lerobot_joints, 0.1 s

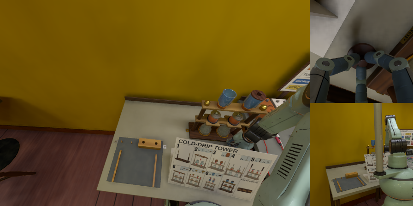R joints 29 40 118 15 15 -44, 341 -213 769, 0 0 -100, 100 0 0, 11, tips 0 -11 146, 13 7 146, -13 7 146. Torso joints 273. Base. Head 6 52. Camera 47 218 1516, 61 6 -79, 10 -99 0
{"j1.pos": 29.4, "j2.pos": 40.3, "j3.pos": 118.0, "j4.pos": 15.0, "j5.pos": 15.3, "j6.pos": -43.8, "grip.pos": 8, "thumb_x.pos": 0.0, "thumb_y.pos": -11.3, "thumb_z.pos": 146.0, "index_x.pos": 12.7, "index_y.pos": 7.2, "index_z.pos": 146.3, "middle_x.pos": -12.6, "middle_y.pos": 7.1, "middle_z.pos": 146.2, "t1.pos": 273.5, "forward.pos": 0.0, "left.pos": 0.0, "turn_left.pos": 0.0, "pan.pos": 6.0, "tilt.pos": 52.0}

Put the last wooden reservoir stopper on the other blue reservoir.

{"j1.pos": 29.4, "j2.pos": 40.1, "j3.pos": 118.1, "j4.pos": 14.9, "j5.pos": 15.4, "j6.pos": -43.8, "grip.pos": 6, "thumb_x.pos": 0.0, "thumb_y.pos": 8.9, "thumb_z.pos": 133.8, "index_x.pos": -12.7, "index_y.pos": -7.1, "index_z.pos": 127.7, "middle_x.pos": 12.6, "middle_y.pos": -7.3, "middle_z.pos": 127.6, "t1.pos": 273.5, "forward.pos": 0.0, "left.pos": 0.0, "turn_left.pos": 0.0, "pan.pos": 6.0, "tilt.pos": 52.0}
